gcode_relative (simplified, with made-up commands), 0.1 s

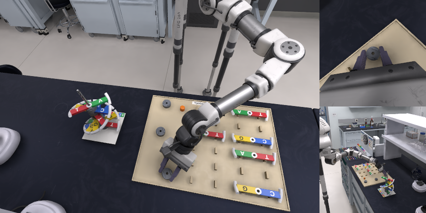R 892 -111 30, 56 -32 -76, -48 -88 2, 38. Base. Camera 1009 -79 668, -52 -14 -84, -17 98 -6

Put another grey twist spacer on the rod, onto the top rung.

G91 G1 X-0.2 Y-0.7 Z8.0 A0.0 B0.0 C0.0 S27.8
